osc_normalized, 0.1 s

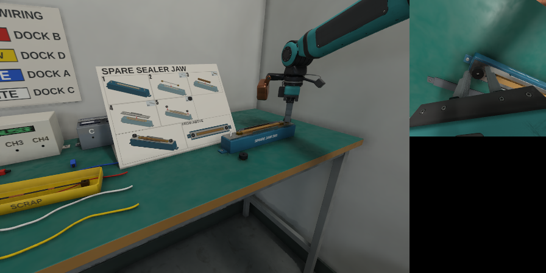R 618 -209 71, 0 0 -100, -51 86 0, 34. Camera 230 461 278, 76 -54 -37, -58 -81 -1

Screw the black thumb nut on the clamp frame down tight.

[0.001, -0.002, -0.001, 0.001, -0.003, 0.325, 0.39]
